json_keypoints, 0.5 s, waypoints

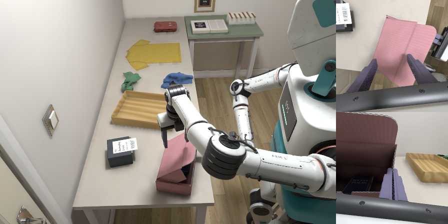R 470 -112 100, 99 -6 -9, -7 -99 -8, 2. L 511 9 231, 3 -11 -99, -87 -49 3, 79. Base. Camera 380 675 988, 17 -73 -66, -98 -20 -3
{"right": {"points": [350.5, -104.1, 111.7, 470.5, -100.7, 101.3, 469.0, -122.4, 99.6]}, "left": {"points": [506.7, 22.5, 349.7, 467.3, -15.1, 231.9, 553.9, 33.1, 229.2]}, "base": [0.0, 0.0, 0.000]}

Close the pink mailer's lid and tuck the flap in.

{"right": {"points": [351.0, -104.5, 111.5, 470.9, -102.4, 100.2, 469.4, -122.5, 98.6]}, "left": {"points": [514.8, -2.8, 352.9, 463.5, -14.9, 234.3, 561.4, 0.2, 231.8]}, "base": [0.1, 0.0, 0.000]}
